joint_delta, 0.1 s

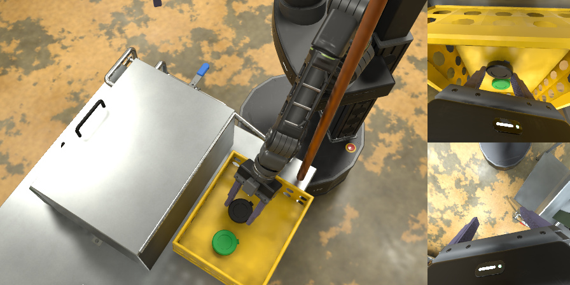R joints -17 24 -11 78 -16 81 11, 549 -198 1067, 0 0 -100, 0 100 0, 110. L joints -50 18 -95 120 26 17 -29, 457 524 956, 44 30 -85, -57 82 0, 66. Torso joints 538. Camera 593 862 2167, -8 -41 -91, -97 23 -1

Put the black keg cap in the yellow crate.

R500501500499500501500500 L524502526502503490503516
